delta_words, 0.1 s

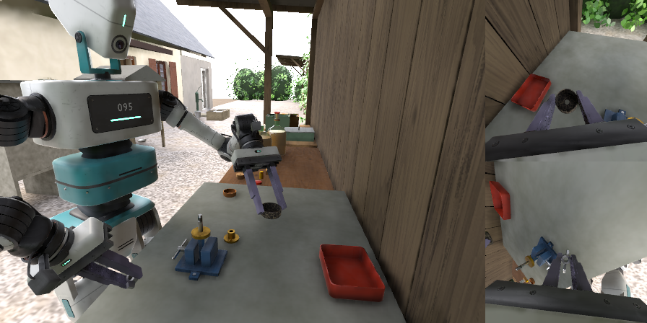R -238 386 455, 40 77 50, -80 56 -21, 22. L 72 300 606, 25 72 -65, -93 -1 -37, 53. Base. Camera 473, 0 28 96, 100 0 0

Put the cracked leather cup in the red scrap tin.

R right 0 close 22 L right 54 down 15 near 1 ccw 7 close 4 B500500500
